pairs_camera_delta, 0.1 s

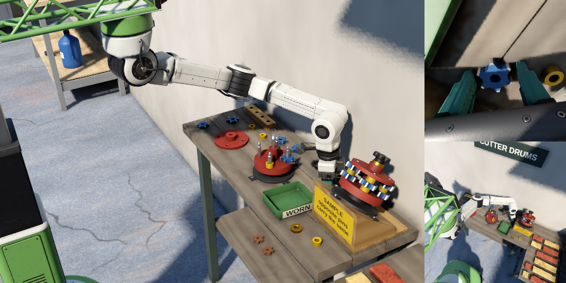R 368 148 1588, 15 86 49, 35 -51 79, 60. Base. Camera 990, -7 -85 -52

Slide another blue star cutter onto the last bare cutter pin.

position x=+0 y=+0 z=+0 grip=-27 | base forward=+0 left=+0 turn_left=+0.0
